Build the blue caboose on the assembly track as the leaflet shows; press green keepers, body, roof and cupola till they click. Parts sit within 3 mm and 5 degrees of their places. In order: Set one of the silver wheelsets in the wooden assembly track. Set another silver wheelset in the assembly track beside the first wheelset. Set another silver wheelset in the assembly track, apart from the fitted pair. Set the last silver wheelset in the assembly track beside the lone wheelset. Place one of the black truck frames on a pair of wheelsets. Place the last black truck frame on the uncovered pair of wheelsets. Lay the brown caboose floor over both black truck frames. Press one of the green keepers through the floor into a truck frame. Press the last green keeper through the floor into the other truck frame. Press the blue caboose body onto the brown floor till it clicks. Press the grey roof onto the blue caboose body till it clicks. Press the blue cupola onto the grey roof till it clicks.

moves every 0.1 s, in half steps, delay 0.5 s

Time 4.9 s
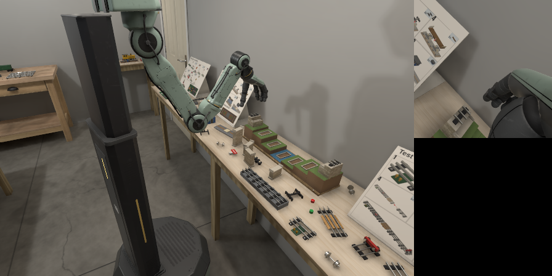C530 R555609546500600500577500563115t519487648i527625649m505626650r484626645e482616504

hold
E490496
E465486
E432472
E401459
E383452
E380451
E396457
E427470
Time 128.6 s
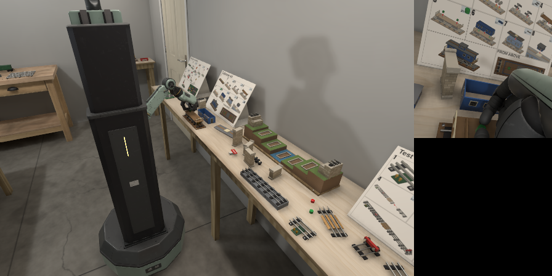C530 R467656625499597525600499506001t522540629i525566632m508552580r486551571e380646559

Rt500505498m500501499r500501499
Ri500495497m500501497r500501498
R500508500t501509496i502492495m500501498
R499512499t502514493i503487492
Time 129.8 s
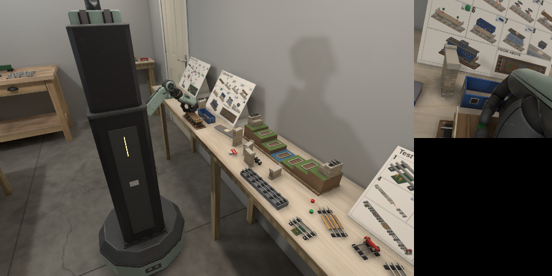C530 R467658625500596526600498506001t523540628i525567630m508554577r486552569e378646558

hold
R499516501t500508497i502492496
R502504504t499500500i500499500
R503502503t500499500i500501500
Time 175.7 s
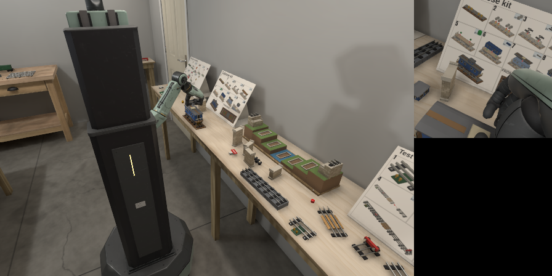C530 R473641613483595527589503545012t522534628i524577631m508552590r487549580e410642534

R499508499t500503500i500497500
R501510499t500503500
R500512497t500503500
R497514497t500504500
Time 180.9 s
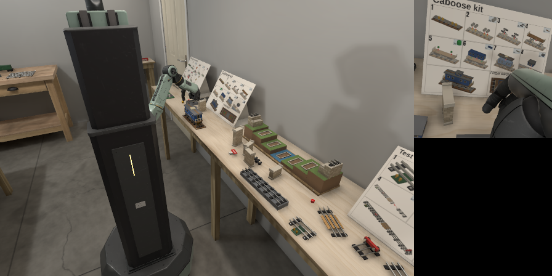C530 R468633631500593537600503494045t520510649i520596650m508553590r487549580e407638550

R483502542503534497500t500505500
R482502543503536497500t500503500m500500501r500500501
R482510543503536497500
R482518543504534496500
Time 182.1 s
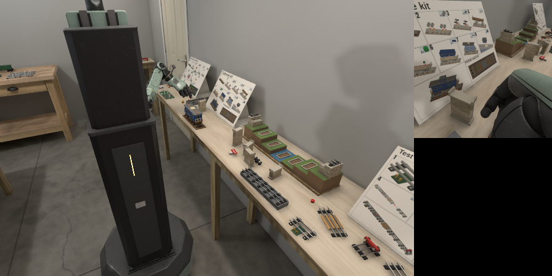C530 R458641658536588531564500423032t519521648i520591650m508553590r487548580e400619582

R493518516501514499500
R496508507501508501500
hold
hold
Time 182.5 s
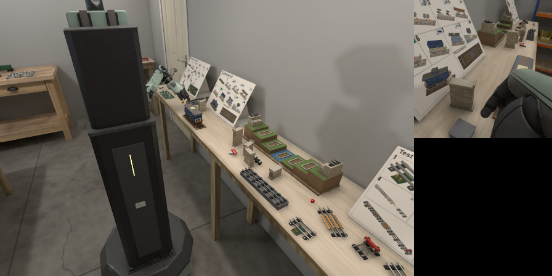C530 R456648664543587524550500413032t519521648i520591650m508553590r487548580e399607592

hold
R522510494500500500500
R543518486500502500500
R550522481
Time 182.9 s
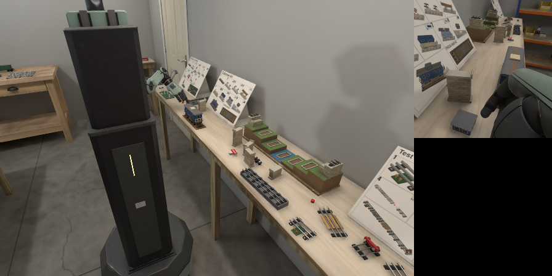C530 R455651667546586521541500409032t519521648i520591650m508553590r487548580e400601597

R549524483500502500500
R539528485
R525530491
R513532495
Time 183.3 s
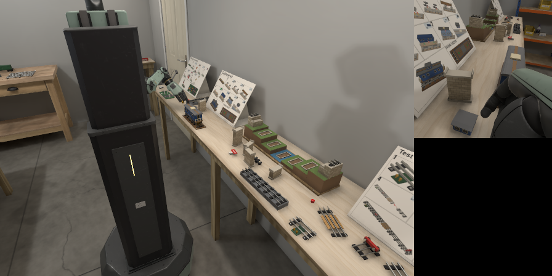C530 R458653666546587521541500409032t519521648i520591650m508553590r487548580e402601596

R504528498t500502500i500498500
R500522500500502500500t500505500i500495500
R500516500t500508500i500491500
Rt500510500i500489500
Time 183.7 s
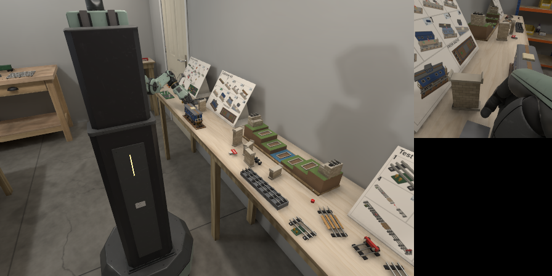C530 R468659663546587520540500408032t519521648i520591650m508553590r487548580e407602595

Rt500510500i500495500
Rt500504500i501495500
Rt500500499i501496499m500500499
Rt500503499i501491498m500500497r500500497
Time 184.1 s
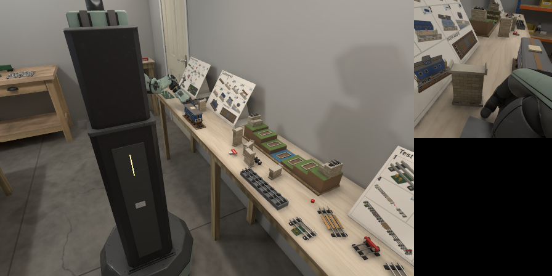C530 R469664662546587519539500408028t519524649i520588650m508553590r487548580e407599597

Rt500508498i501488497m500499496r500500496
Rm500500496
Rt501511498m500500496r500500497
Rm500500496r500500497
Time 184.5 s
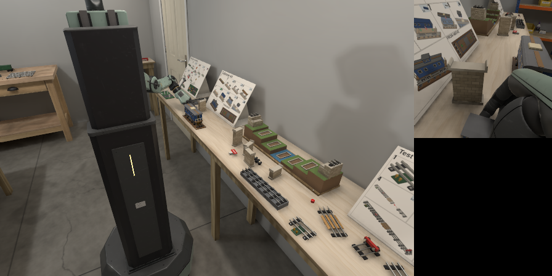C530 R469665662546587520539500408018t520530649i520582651m508553590r487548580e407599597

Rm500500496r500500497
R500498500m500500496r500501497
R500486500m500500496r500501497
R499472499
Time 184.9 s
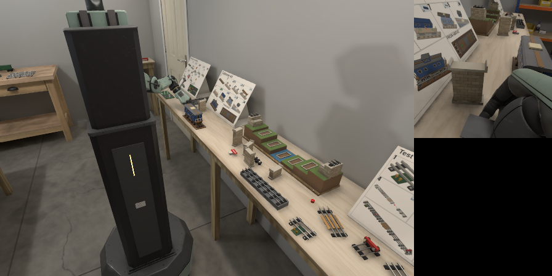C530 R469665662546587519539500408018t520529648i520579650m508553585r487548576e407599597

R499454499500498500500m500500497r500501497
R498442496
R494448489500494500500m500501498r500501498
R491462480499488499500r500501498
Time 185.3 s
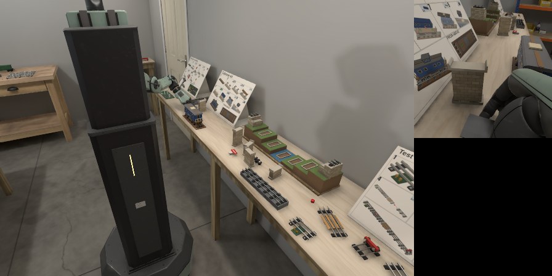C530 R469665662546587519539500408018t520529648i520579650m508553580r487549572e407600596

R489470476499486499500
R489470476500486500500
R486468474501484499500
R485468467499480499500
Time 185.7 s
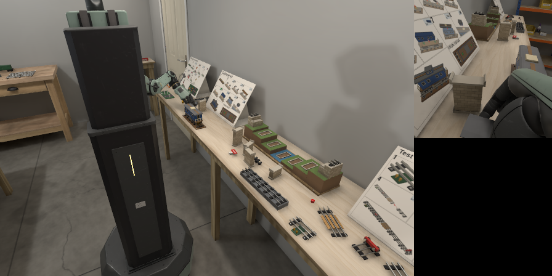C530 R468654662545587520540500409018t520529648i520579650m508553577r487550569e406606592

R483470462499478499500
R483468459499476499500
R482466455499472499500
R483468454500470500500
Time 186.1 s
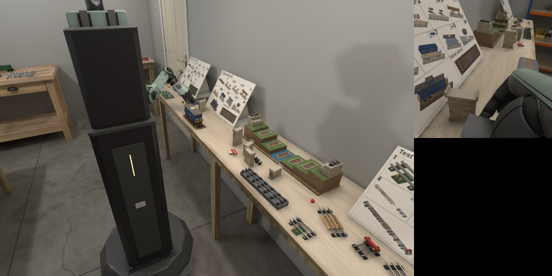C530 R465645656542587527552501415018t520529648i520579650m508554576r487551567e403616583

R489472454500468500500
R497478453499466499500
R506488459499464499500
R513494463500464500500
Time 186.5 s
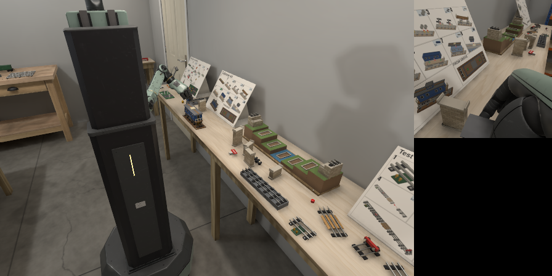C530 R462639649537587533566500424018t520529648i520579650m508554576r487551567e400627572

R517498464500466500500
R519500465501466499500
R517500467501466499500
R517500467500466500500
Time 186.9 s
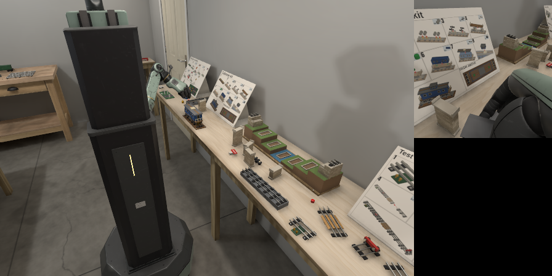C530 R460633639528587541583500444018t520529648i520579650m508554576r487551567e399635559

R520500467500466500500
R520500467500466500500
R517500467500466500500
R519500465500466500500
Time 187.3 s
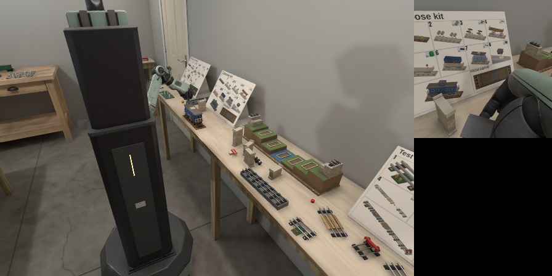C530 R463633631516587547595500469018t520529648i520579650m508554576r487551567e401640546

R520498467500466500500
R519500468501466501500
R519500468501466501500
R517500470501468499500
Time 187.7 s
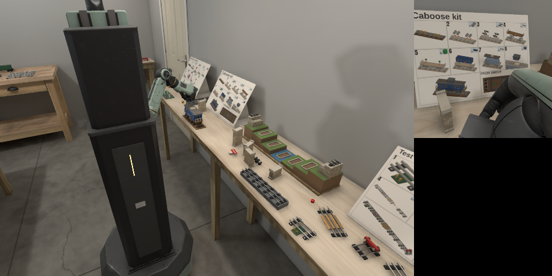C530 R466633624502587549600500495018t520529648i520579650m508554576r487551567e402643537

R518502473501470499500
R512512478500476500500
R507526487500488500500
R501532496500496500500
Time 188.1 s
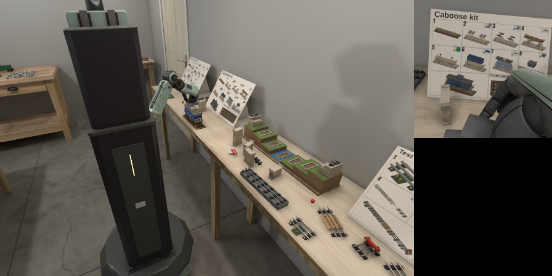C530 R470633617489587548598501522018t520529648i520579650m508554576r487551567e406643531

R500518500
hold
hold
R500508500501500501500
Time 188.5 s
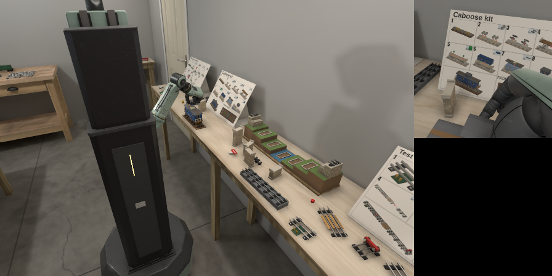C530 R473635611480587546591500541018t520529648i520579650m508554576r487551567e407644528

R500514500
R500514500
R500512500
R500508500
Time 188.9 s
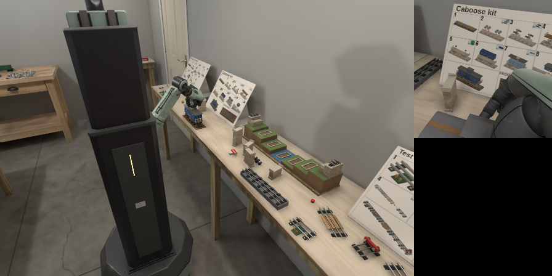C530 R473638611479587545591500542018t520529648i520579650m508554576r487551567e406644527

hold
hold
Rt501505499i501495499
Rt499500500i500499500
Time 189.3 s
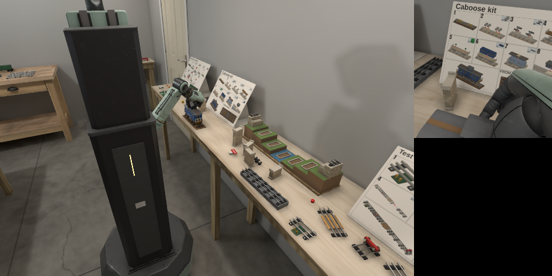C530 R473641611479586546591500542018t520529648i520579650m508554576r487551567e405645526

Rt500499500i500501500
hold
Rt500499500i500501500
Rt500499500i500501500
Rt500495500i499506500m500500501r500500501
Rt500494500i499507500m500499506r500498506
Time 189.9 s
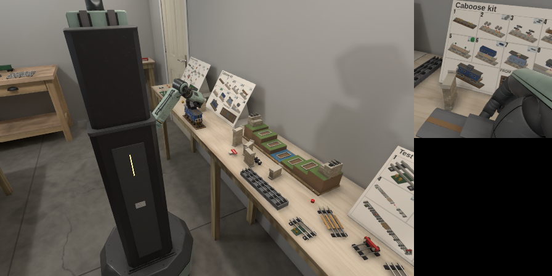C530 R473641611479586546591500542021t520527649i520581650m508554576r487551567e404645526

Rt499496500m500500507
Rt500499500m500500507r500499506
Rt500501500i500501500m500500507r500499507
Rm499499506
Rt500501500m499500503r500499504
Rm500500502r500500502
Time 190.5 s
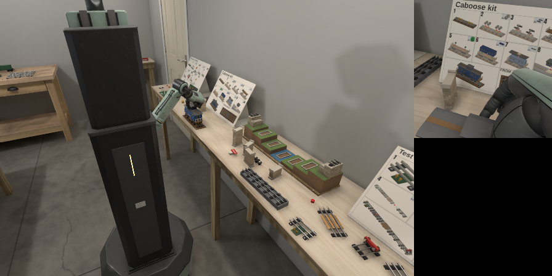C530 R473641611479586546591500542028t520523649i519587650m508553580r487550571e404645525

hold
R500496500
R500492500
R499486499
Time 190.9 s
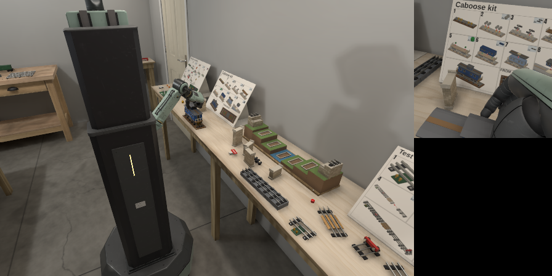C530 R473641611479586546591500542029t520523649i519589650m508552588r487548578e404645525

R499480499
R500476500
R500478500t500503500i500496500
R500482500t500507500i501492500
R500488500t500510500i501490500
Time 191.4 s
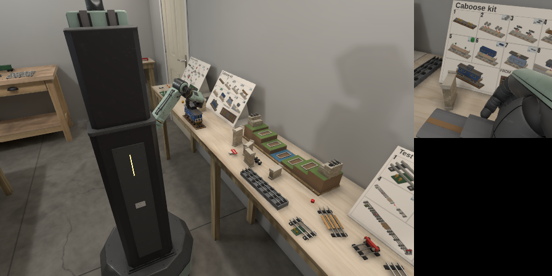C530 R473640611479586546591500542028t520523649i519589650m508552589r487548580e405644526

R500494500t499511500i501489500
R500498500t499510500i500494500
Rt500503500i501494500
Rt500503500
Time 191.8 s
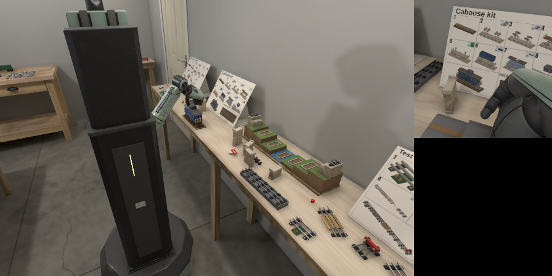C530 R473635611479586546591500542026t520525649i520587650m508552589r487548580e407644528

Ri500497499
Rt501506498i501494498m500500498r500500498
R500502500t500502500i499500500m500500501r499500500
R500508500t500502500i500498500m499500500r500500499
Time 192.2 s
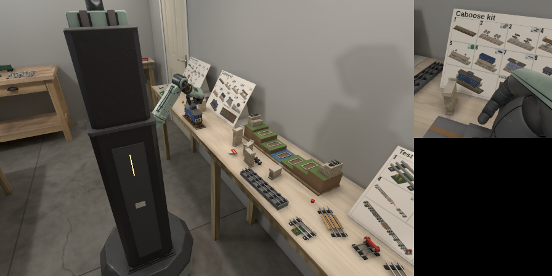C530 R473634611479586546591500542008t519537649i521576650m508552589r487548580e408644528

R500514497t500504499i500496499m500500498r500500498
R500514497t500499500i500501500m500500501r500500501
R499516499m500500501
R500520500t498497501i499505501r500500502
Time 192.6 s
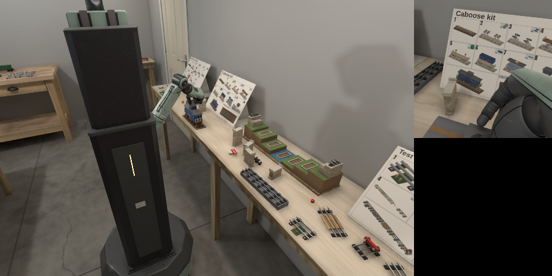C530 R473634611479586546591500542002t520541648i522570649m508552588r487548579e408644528

R499524499i499505502
R499530499t497499500i499502501
R500534500t498504499i500498499m500500497r500500497
R499540499t498507498i501494498m500500496r500500496
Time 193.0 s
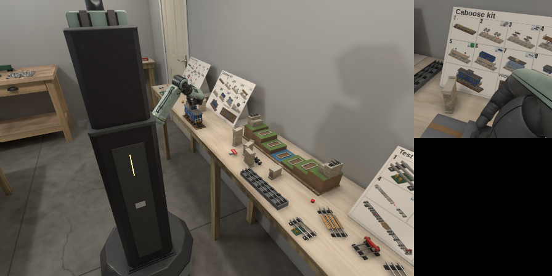C530 R473636611479586546591500542000t521542648i522569649m508552589r486548579e407644527

R497542500i500495499
Ri500494498m500500496r500500497
Rt497508498m500500496r500500497
hold
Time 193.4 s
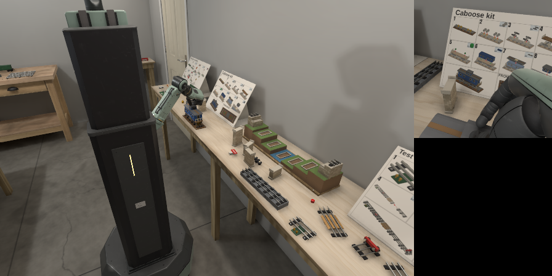C530 R473636610480586548591498542000t523542648i522569649m508552589r486548580e406644526

Rm500500496r500501497
R500536506
R502528510m500500496r500501497
R502520513
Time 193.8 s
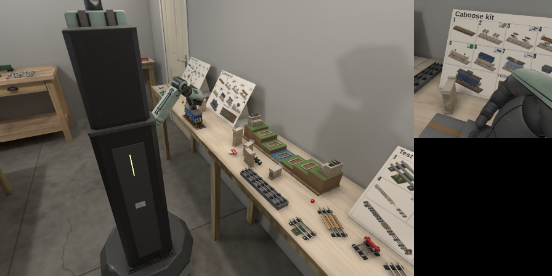C530 R473636610480585548591497542000t524542648i523569649m508553584r486549575e405644526

R503510511m500501497r500501497
R502496507
R499476499m500501498r500501498
R494458483t498499500i499502501m500501500r500501500
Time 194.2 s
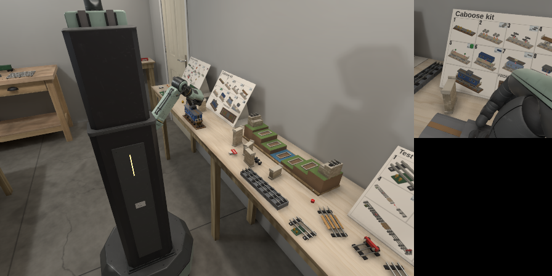C530 R473636610479585548591498542000t524542648i523570649m508553580r486549572e406644526

R489452462t498484502i498515503m500501504r500499504
R489456451t498469503i497530503m500499510r500497508
R490462452t499467502i498532502m500498511r500497509
R490466458r500499507
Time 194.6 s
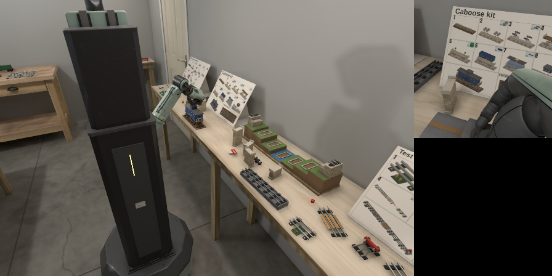C530 R473635611478586546591500542000t522548646i523565647m508554576r486550569e408644528

R490472466i500509499m500500505r500500504
R495480476
hold
R500500497
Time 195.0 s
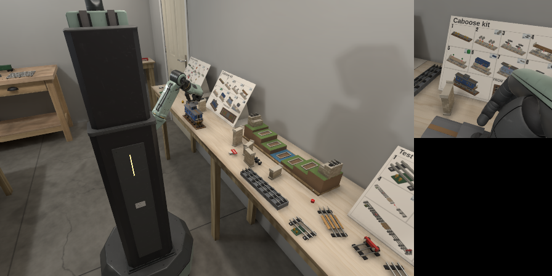C530 R471625602479586546591499542023t519528649i520586651m508553583r486549574e411643528

hold
hold
hold
hold
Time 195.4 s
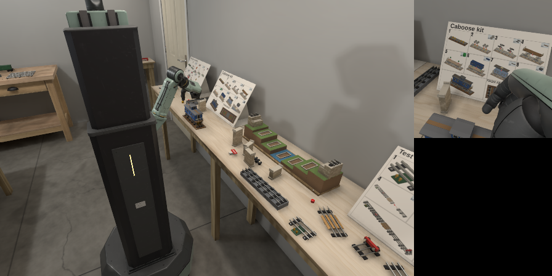C530 R469620596479586546591499542046t519512649i520600650m508553590r486548579e413643527

hold
hold
hold
hold
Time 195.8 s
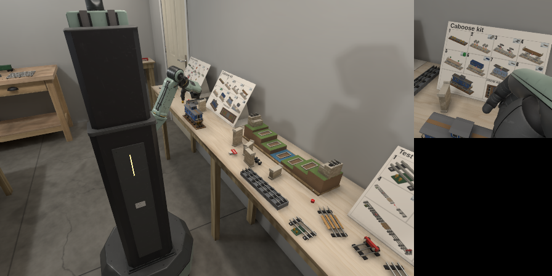C530 R469620596479586546591500542046t519511649i520600650m508553590r486548579e413643527

hold
hold
hold
hold
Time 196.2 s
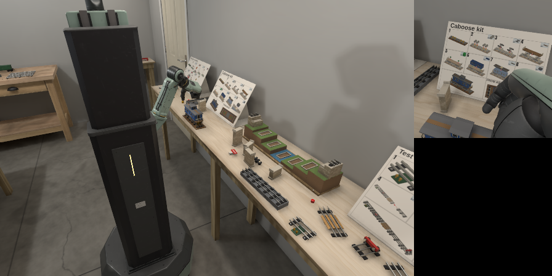C530 R470620596479586546591500542046t519511649i520600650m508553590r486548579e413643527

hold
hold
hold
hold
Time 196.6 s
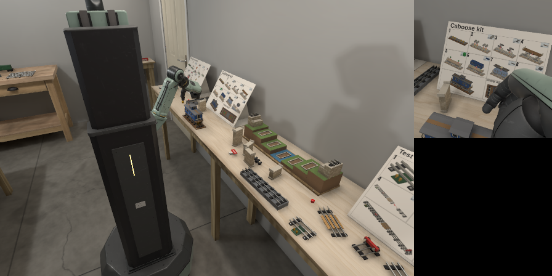C530 R469620596479586546591500542046t519511649i520600650m508553590r486548579e413643527

done
